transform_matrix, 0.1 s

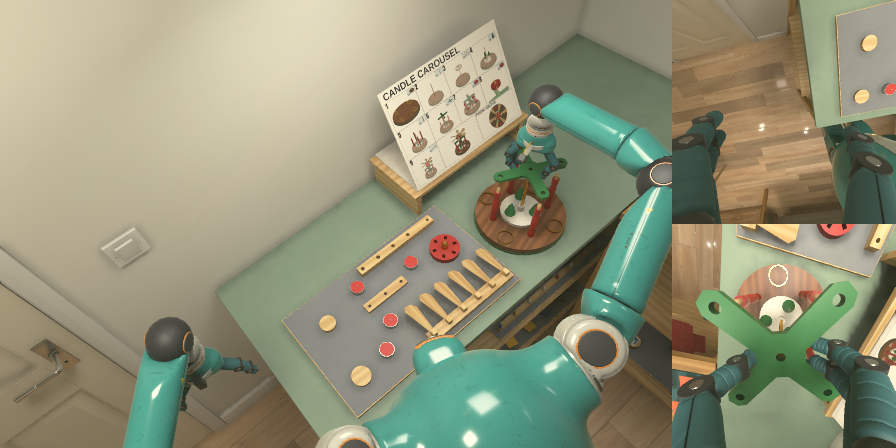R 501 -451 220, 3 -3 -100, 84 54 1, 55, tips 0 -37 145, 12 36 147, -12 36 147. L 270 418 314, 1 1 -100, 0 -100 -1, 126, tips 0 75 145, 12 -74 147, -12 -74 147. Base. Camera -161 193 1286, 56 -11 -82, -38 -92 -14
right matrix: -0.534 0.845 0.029 0.501 0.844 0.535 -0.030 -0.451 -0.041 0.009 -0.999 0.220; gripper: 0.055; thumb: 0.000 -0.037 0.145; index: 0.012 0.036 0.147; middle: -0.012 0.036 0.147
left matrix: 1.000 0.000 0.007 0.270 0.000 -1.000 0.007 0.418 0.007 -0.007 -1.000 0.314; gripper: 0.126; thumb: 0.000 0.075 0.145; index: 0.012 -0.074 0.147; middle: -0.012 -0.074 0.147
base: 0.000 0.000 0.000

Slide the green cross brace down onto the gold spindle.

right matrix: -0.534 0.845 0.030 0.501 0.845 0.535 -0.030 -0.451 -0.042 0.009 -0.999 0.213; gripper: 0.041; thumb: 0.000 -0.023 0.143; index: 0.012 0.026 0.145; middle: -0.012 0.027 0.146
